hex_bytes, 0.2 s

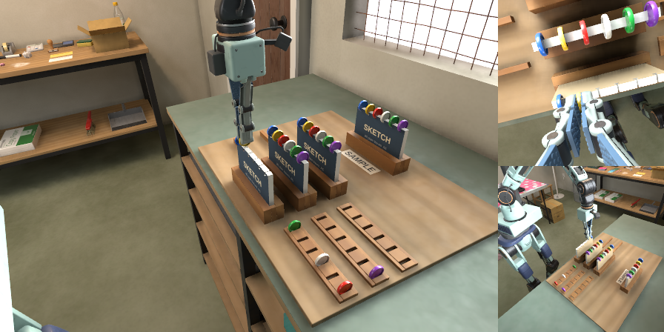R -29 306 567, 0 100 0, 41 0 -91, 4. Base. Camera 457, -4 56 83, 100 7 0

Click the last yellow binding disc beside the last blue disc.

8007FC85680280181CFFF800800800
